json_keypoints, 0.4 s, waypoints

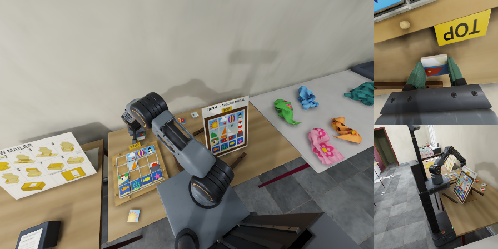R 555 188 32, 1 0 -100, 17 99 0, 48. Base. Camera 5 131 753, 53 -29 -80, -48 -88 0
{"arm": {"points": [554.2, 188.3, 152.2, 549.2, 154.0, 32.3, 560.5, 221.4, 32.1]}, "base": [0.0, 0.0, 0.000]}

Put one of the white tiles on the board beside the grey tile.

{"arm": {"points": [516.8, 213.5, 186.4, 497.5, 188.0, 66.5, 537.4, 237.3, 66.3]}, "base": [0.2, 0.0, 0.000]}
